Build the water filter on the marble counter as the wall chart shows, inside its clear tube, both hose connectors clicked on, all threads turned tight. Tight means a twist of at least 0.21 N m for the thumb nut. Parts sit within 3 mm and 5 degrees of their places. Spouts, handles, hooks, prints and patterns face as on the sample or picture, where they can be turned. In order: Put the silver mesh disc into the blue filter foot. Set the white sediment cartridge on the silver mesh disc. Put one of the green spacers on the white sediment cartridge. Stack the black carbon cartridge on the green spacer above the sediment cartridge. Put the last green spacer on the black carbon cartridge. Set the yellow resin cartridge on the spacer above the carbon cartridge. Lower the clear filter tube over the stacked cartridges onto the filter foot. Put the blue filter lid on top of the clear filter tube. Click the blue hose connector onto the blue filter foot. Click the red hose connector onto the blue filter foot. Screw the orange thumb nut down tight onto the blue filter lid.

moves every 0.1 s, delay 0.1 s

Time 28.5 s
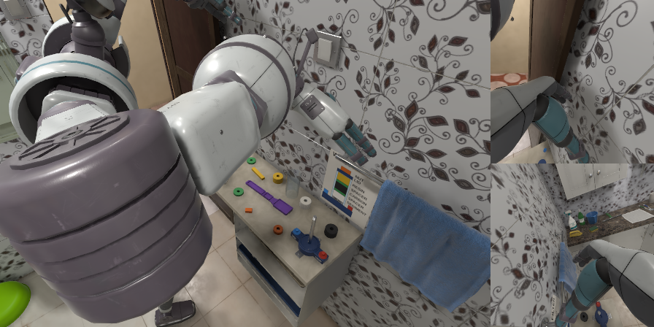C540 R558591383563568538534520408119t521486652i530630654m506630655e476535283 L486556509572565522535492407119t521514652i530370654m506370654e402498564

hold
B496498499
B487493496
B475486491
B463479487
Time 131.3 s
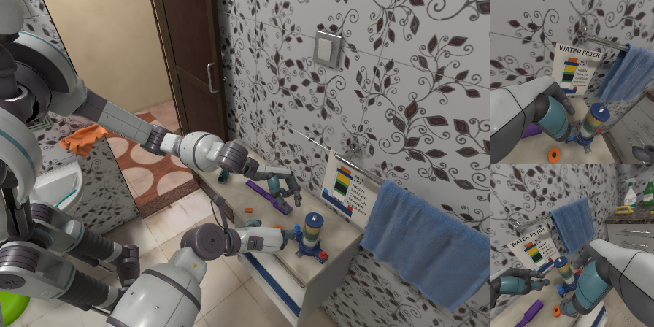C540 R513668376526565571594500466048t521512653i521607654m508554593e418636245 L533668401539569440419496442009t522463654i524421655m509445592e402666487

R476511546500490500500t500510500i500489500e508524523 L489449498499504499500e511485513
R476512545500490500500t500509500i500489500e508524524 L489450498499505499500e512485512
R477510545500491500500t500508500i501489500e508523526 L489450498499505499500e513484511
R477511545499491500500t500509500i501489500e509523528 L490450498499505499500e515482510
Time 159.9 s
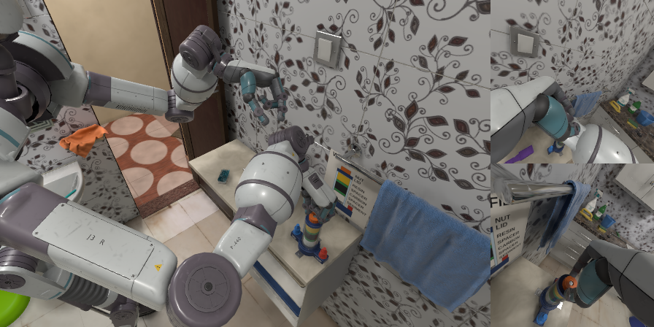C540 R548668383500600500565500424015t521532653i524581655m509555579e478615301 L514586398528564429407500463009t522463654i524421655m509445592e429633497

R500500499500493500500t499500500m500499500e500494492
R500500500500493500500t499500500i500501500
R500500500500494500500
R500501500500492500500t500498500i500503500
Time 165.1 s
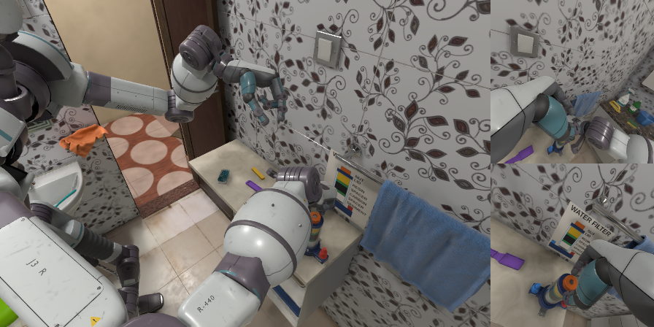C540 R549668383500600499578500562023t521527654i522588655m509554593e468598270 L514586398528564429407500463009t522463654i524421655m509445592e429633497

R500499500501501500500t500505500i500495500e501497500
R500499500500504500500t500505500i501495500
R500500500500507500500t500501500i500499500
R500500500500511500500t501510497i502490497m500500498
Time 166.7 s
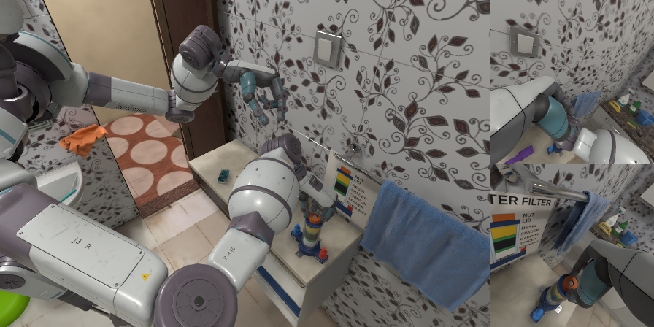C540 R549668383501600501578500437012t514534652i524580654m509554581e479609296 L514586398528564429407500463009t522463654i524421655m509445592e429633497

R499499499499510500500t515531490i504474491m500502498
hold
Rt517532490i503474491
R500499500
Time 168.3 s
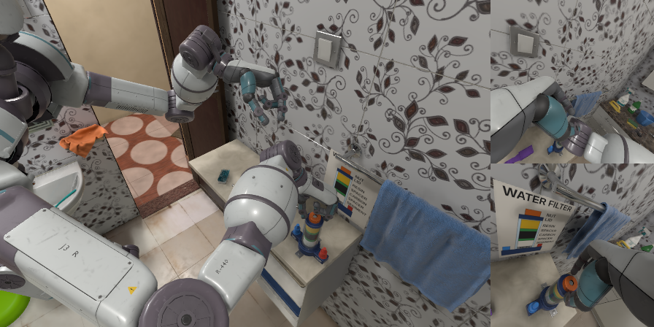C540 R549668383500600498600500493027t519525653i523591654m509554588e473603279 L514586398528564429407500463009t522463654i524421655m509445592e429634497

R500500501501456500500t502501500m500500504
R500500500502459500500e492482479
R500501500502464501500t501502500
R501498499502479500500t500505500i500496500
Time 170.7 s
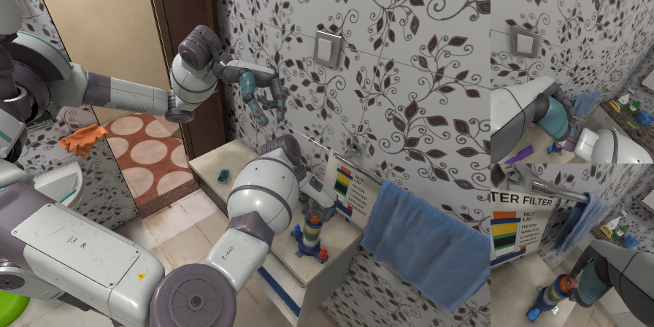C540 R548667382501600499586499449009t514537652i524578653m509555579e478604290 L514586397528564429407500463009t522463654i524421655m509445592e429634497

R501502504501529501500t519526491i502482494
R501504506500525500500t508519495i502485495m500500501e507508528
R502506506499514500500i502487496
R502506505500506501500t509517495i502485495
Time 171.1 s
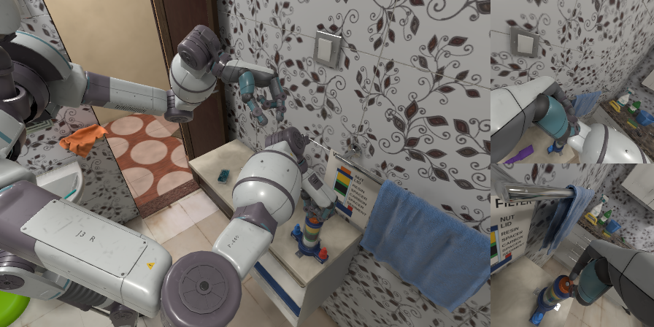C540 R548666382501600499567499426000t513545650i525572652m509555579e481607299 L514586398528564429407500463009t522463654i524421655m509445592e429634497

R502506504501502501500t511517495m500500501
Rt511518494i503484494
hold
R501507504500498501500t511519494i503484494
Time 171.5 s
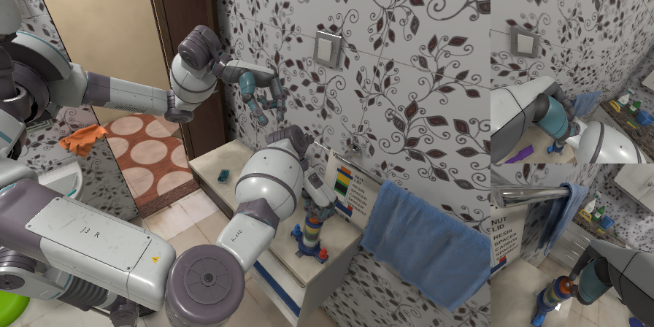C540 R548666382501600499564499423000t512545650i525571652m509555580e481607300 L514586398528564429407500463009t522463654i524421655m509445592e429634497

R501507505501492501500t510510497i501492497m500500502
R501507505501486501500t509492502i498508502m500497505
R502507504501488501500t507480503i497519503m500499507
Rt507478503i497521503
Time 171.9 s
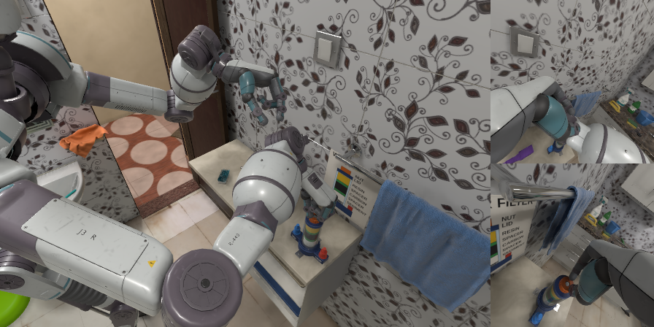C540 R548666382501600499573499432002t516542651i524577653m509553585e480606297 L514586398528564429407500463009t522463654i524421655m509445592e429634497

Rt507476503i497518502m500500504
Rt507481502i499506500m500500503
Rt502494500i500500499m499500505
Rt499503500
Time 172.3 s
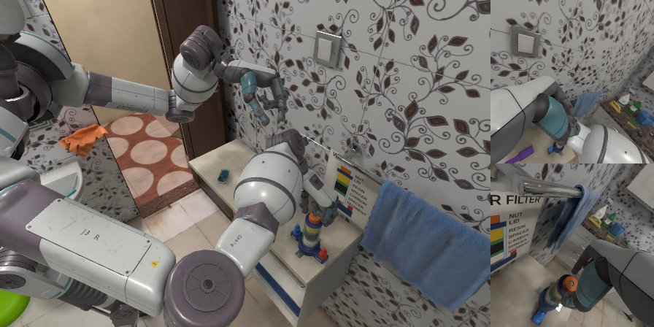C540 R549668383500600500574500433035t524518654i521593655m509554590e480607297 L515586398528564429407500463009t522463654i524421655m509445592e429633497

R498499500t498506500i500499500
R499499501m500501501
hold
Ri500499500
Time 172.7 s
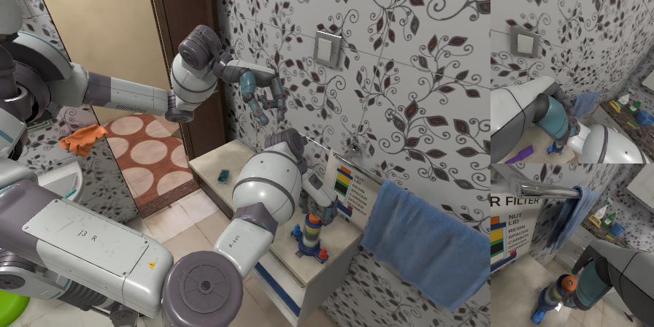C540 R548667383500600500574500433029t522524654i522593655m508554592e480606297 L514586398528564429407500463009t522463654i524421655m509445592e429633497

hold
hold
R500501500500478500500t500502500i500498500e495492478
R500502500500456500500t500507499i501493499m500500499
R500500498500447500500t499503500i500497500m500500501e483484450
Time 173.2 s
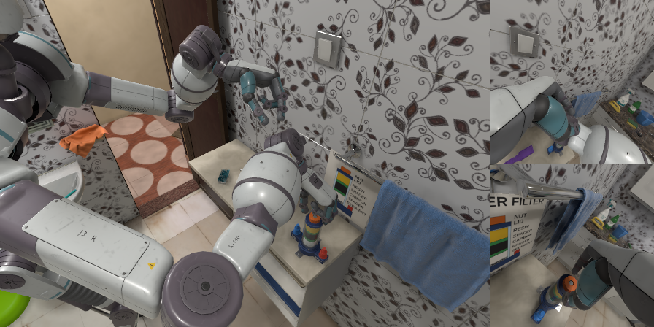C540 R549668383500600499587500451028t522525654i522592655m508554592e478604289 L514587398528564429407500463009t522463654i524421655m509445592e429634497

R499499499501450500500t500507499i501493499m500500499
R499498499502469499500t499500500i500501500m500500501
R500501500502490500500t500503500i500497500
R501501501501500500500t500503500i500498501
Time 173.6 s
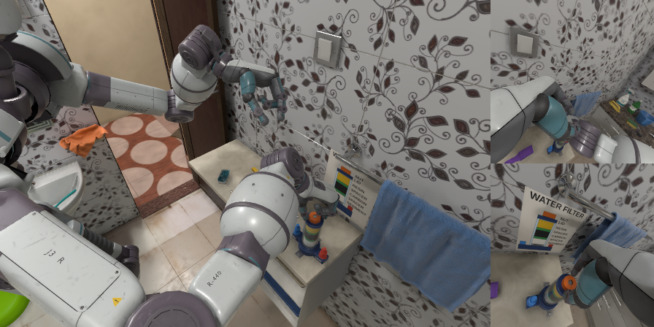C540 R548668383500600499600500506020t521530653i523587654m508554592e472600277 L514586397528564429407500463009t522463654i524421655m509445592e429634497

R501501501500503500500t500504500
R500501500500505500500t500504500i500496500
R500500499501507500500t500499500i500494500e503499504
R500500499501510500500t500501500i500498500
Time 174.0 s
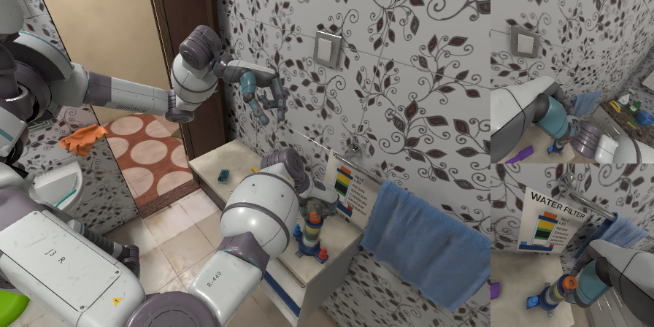C540 R548668383500600500600500500017t521532653i523585655m508554593e473600278 L514586398528564429407500463009t522463654i524421655m509445592e429634497

R500500500500513500500t501513497i502487497m500500498
R500500501499516500500t503526493i504476492m500499496
R500500500499519500500t504532490i505470489
R500500500500520500500t505531490m500500496
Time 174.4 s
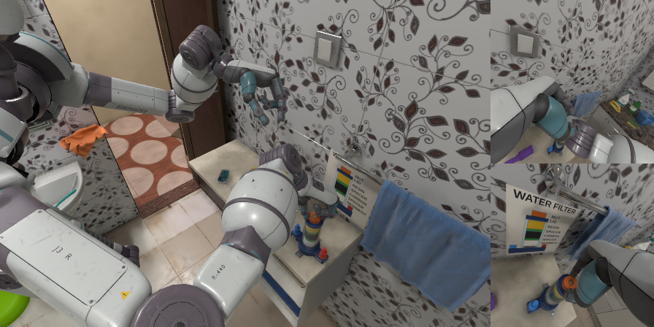C540 R549668383500600500598500479013t519534653i523582655m508554590e476603284 L514586398528564429407500463009t522463654i524421655m509445592e429634497

R500500500500519500500t507531489i505470489m500500496e507503519
R499500499499513500500m500500496
Rt511531490m500500496
hold
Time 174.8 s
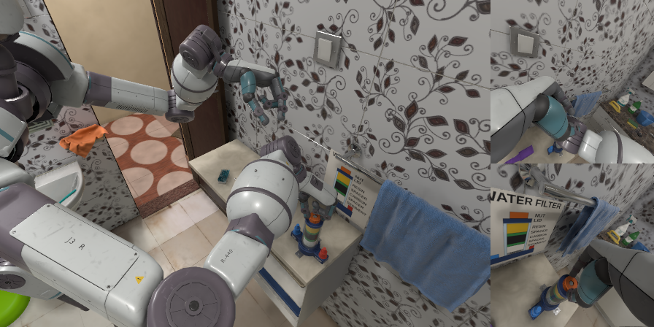C540 R549668383500600500591500458011t514535652i525581655m509554585e478604289 L515586398528564429407500463009t522463654i524421655m509445592e429634497

Rt513530490m500500496
Rt514532489i503469488m500500496
R500500499500502500500t514533488i503468487
R500500499500504500500m500501498
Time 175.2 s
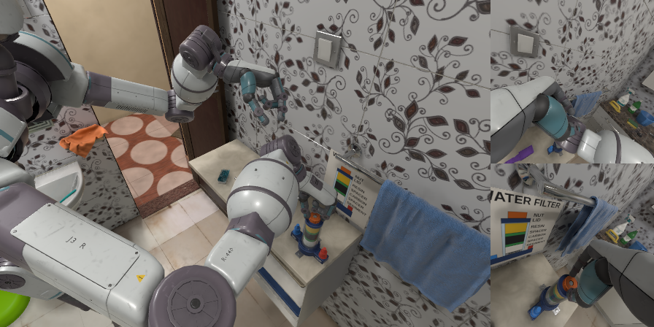C540 R549668383500600500591500458012t515535652i523581654m509554581e478604289 L514586398528564429407500463009t522463654i524421655m509445592e429634497

R499501499500505500500t515534488i506469488m500502499
R499501499500506500500m500502499
R499501499500506500500t516534488
R500502500500505500500t514531489i501472489
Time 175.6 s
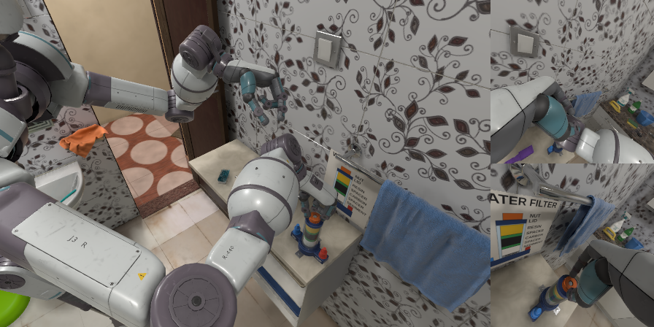C540 R548667383500600500587500451011t517536652i528580655m509556579e478604290 L514586398528564429407500463009t522463654i524421655m509445592e429634497

R500505501499505501500t505522493i500478492
R499506500499505501500
R499507500t505521493i503479492m500499501
Rt506522492i503478491
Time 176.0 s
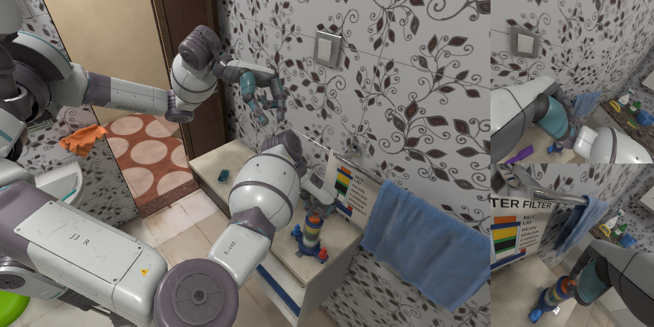C540 R549666383501600500584499446002t519542651i525574653m509556579e479604292 L514587398528564429407500463009t522463654i524421655m509445592e429634497

Rt506523492i503477491
Rt507524491
R498506500t506523492
R498503500500496501500t505514496i502486495m500500502
R498500500500492501500t504497501i499503500m500500505
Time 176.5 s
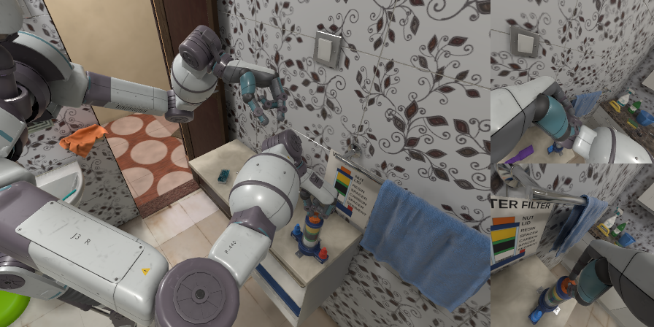C540 R549666383501600500585499447001t518543651i524574653m509555580e479604292 L514587398528564429407500463009t522463654i524421655m509445592e429634497

R498499500500487501500t503484502i498516502m500499511
R499499500500483501500t502481502i497518502e495492484
R500499500500482500500t502480501i498518501m500500506
R500499500501481500500t500492500i499506500m500500503
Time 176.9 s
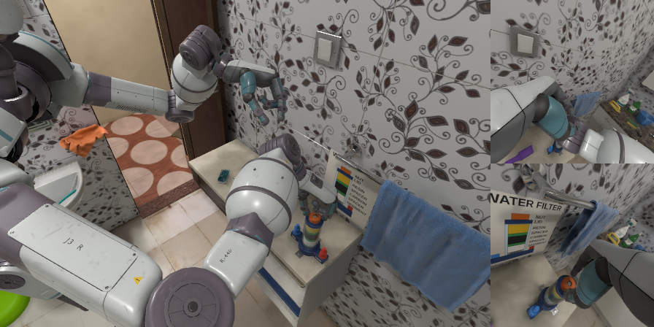C540 R549665383501600499595499468026t521526653i522591655m509554590e477602286 L514586398528564429407500463009t522463654i524421655m509445592e429633497

R500500500501481501500t500499500i500501500m500500502
R501500500500482500500i500498500
R501500500501482500500e494493484
R500502500501481500500t500501500
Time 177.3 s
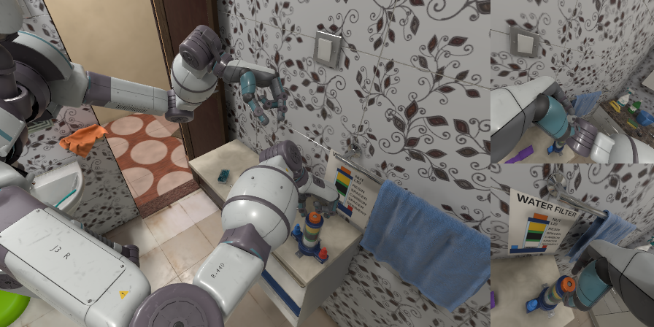C540 R549666383500600499600500495028t522524653i522592655m509554592e474600279 L514586398528564429407500463009t522463654i524421655m509445592e429633497

R500502500501481500500
R499505499500482500500
R499507500500484500500
R500509500501487500500t500501500i500498500
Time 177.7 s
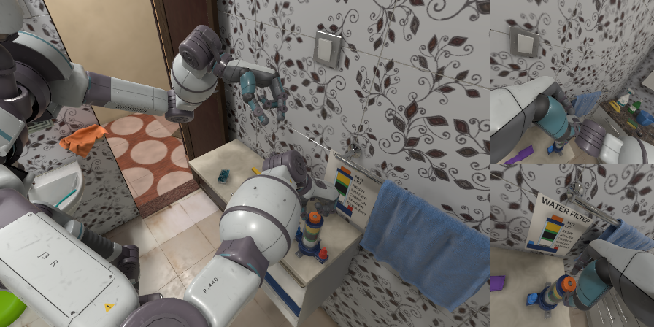C540 R548668383500600499597500524027t522525653i522592655m509554592e471599274 L514586398528564429407500463009t522463654i524421655m509445592e429633497

R500506500501492500500t500505500i501495500
hold
Rt500504500i501495500
R500500500500501500500t500504500i500495500
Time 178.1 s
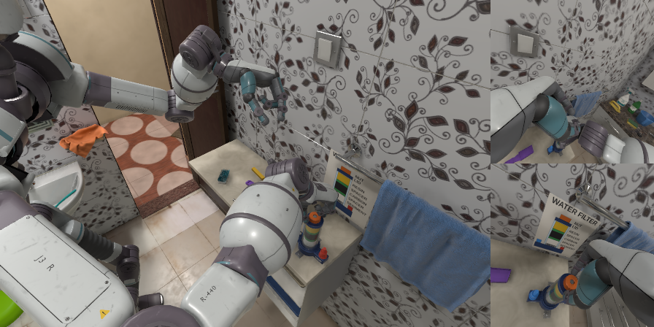C540 R548669383501600500596500529021t522529653i523587655m509554592e470599273 L514586398528564429407500463009t522463654i524421655m509445592e429633497

Ri500495500
R500501500500502500500t499504500i500495500
R500501500500503500500t500504500i500501500
R500501500500504501500t500501500i500501500e502498502
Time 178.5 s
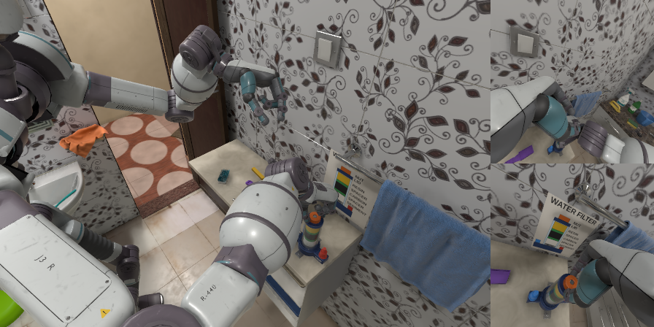C540 R549669383501600500597499526016t521532653i523584655m509554592e470599273 L514586398528564429407500463009t522463654i524421655m509445592e429633497

R500501500500506501500t501510498i502488497m500500499e503498503
R500500500500509500500t502521494i504475493m500500496
R500500500500510500500t503530490i505466488
R500501500500511500500i505469489m500500496
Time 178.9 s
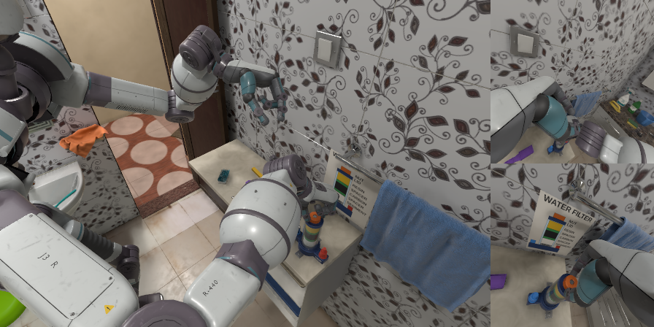C540 R549669383500600500599500515013t520534653i523582655m509554589e472600275 L514586398528564429407500463009t522463654i524421655m509445592e429634497

R500501499500512500500t505531490i505469489m500500496
R500501499499512500500t507531490m500500496
R500501499499512501500t509531490m500500496
R500501498499511501500m500500496
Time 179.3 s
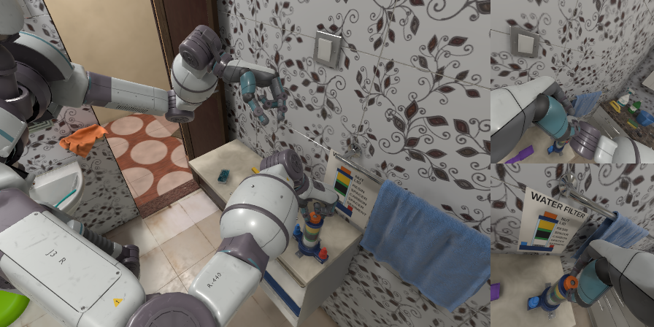C540 R549669384500600500600500498013t515534653i523581654m509554585e473602279 L514586398528564429407500463009t522463654i524421655m509445592e429634497

R499501497500508500500
R499501497t513531490m500500496
hold
Rt515531490i505471490m500501498
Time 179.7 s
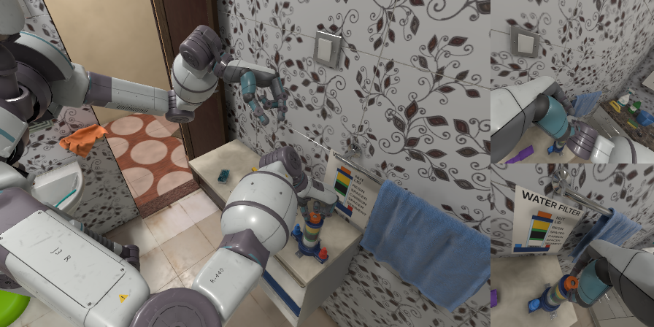C540 R549669384501600501600499492013t514534653i523581654m509554580e474602280 L514586398528564429407500463009t522463654i524421655m509445592e429634497

R499500497499502501500
R499500497499505501500e502497504
R500501498499509500500t515531489i504470489m500501499
R500501498499510500500
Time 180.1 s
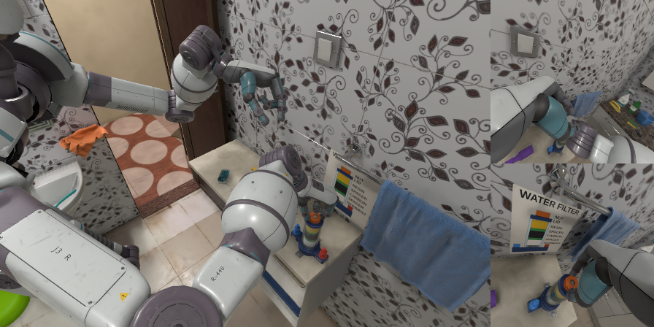C540 R549669384501600500599499487013t515534653i525581655m509555579e474602281 L514586398528564429407500463009t522463654i524421655m509445592e429633497

R499500498500507501500t513524493i502478492
R499500497500497501500t505508499i500492498m500500501
R499499497499488501500t501500500i499500500m500499501
R499499498499491500500t501499500i500501500
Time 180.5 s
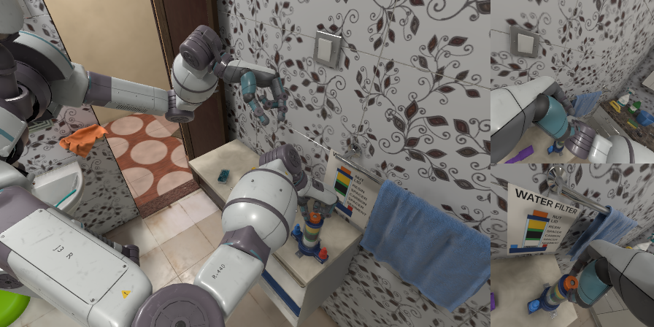C540 R549668384500600500600500492015t515533653i525582655m509555579e474602280 L515587398528564429407500463009t522463654i524421655m509445592e429633497

R500500498500497500500
R500500499t500499500i500500499
Rt499497500i499502500
Rt502493500i498506500m500499504
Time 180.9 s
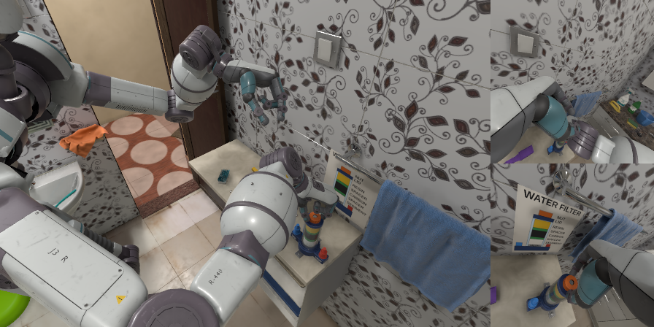C540 R549668383500600500600500495018t515531653i525585655m509555579e473602279 L514586398528564429407500463009t522463654i524421655m509445592e429633497

R500498499t504492501i497510500m500500507
R499488498t505494501i497507500m500500507
R497479496502501500500i499502499m500500508e498489491
R490477486508502499500t502499500i499499500m500500506e488489473
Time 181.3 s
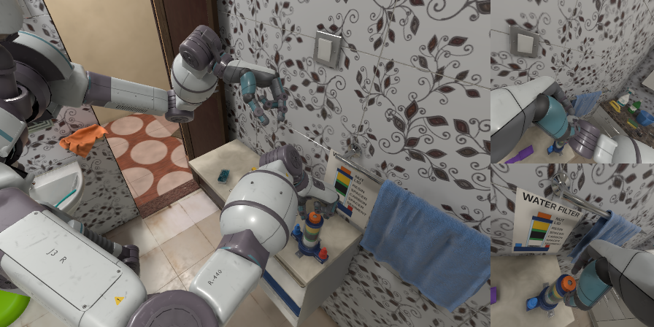C540 R548664382501600501600500494029t520524654i522593655m509554588e473599278 L514586398528564429407500463009t522463654i524421655m509445592e429633497

R482481475514503499500i500499500m500500505
R477489468518504498500
R477493467519504498500t501500500
R476498467519504498500
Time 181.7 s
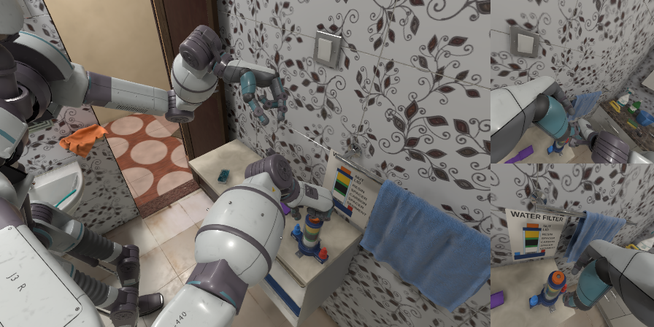C540 R539658372505597524599498488029t521524653i522592655m509554592e459598257 L514586398528564429407500463009t522463654i524421655m509445592e429634497

R476498468519504498500
R476497468519504498500
R476497468519503498500e453482458
R477498469518503498500e456479464
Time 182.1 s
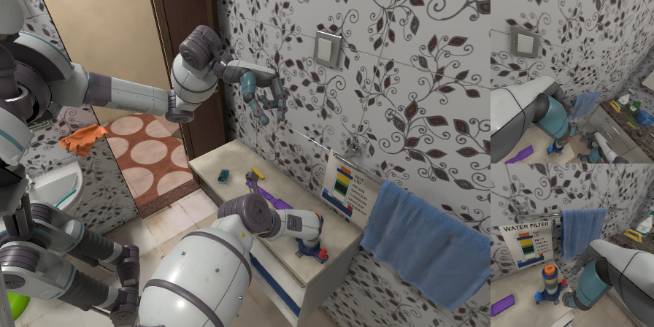C540 R529656359512586549598497481029t521524653i522592655m509554592e438593238 L514586398528564428407500463009t522463654i524421655m509445592e429634497

R480499473516503499500
R487499483511502500500
R494500493505501500500
hold
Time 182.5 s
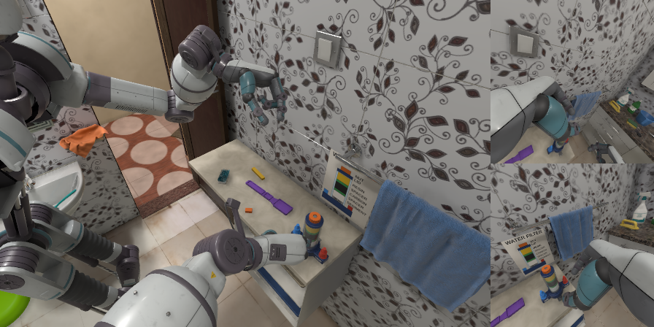C540 R522655352516577562597498478029t521524653i522592655m509554592e426588230 L514586398528564429407500463009t522463654i524421655m509445592e429634497

hold
hold
R500500499
hold
